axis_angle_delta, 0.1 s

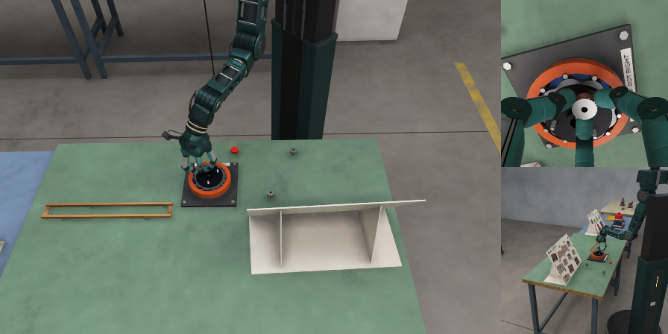R 474 149 877, 0 0 -100, -100 -8 0, 22, tips 0 -19 153, 17 10 152, -16 9 153. Base. Camera 850 899 1859, -39 -50 -77, -76 64 -4

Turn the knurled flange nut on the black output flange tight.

position: 0.0 0.0 0.0; rotation: 0.00 0.00 -1.00 9.2; gripper: 0.6; thumb: 0.0 0.2 -0.1; index: -0.4 -0.2 0.0; middle: 0.3 -0.1 -0.2
base: 0.0 0.0 0.0
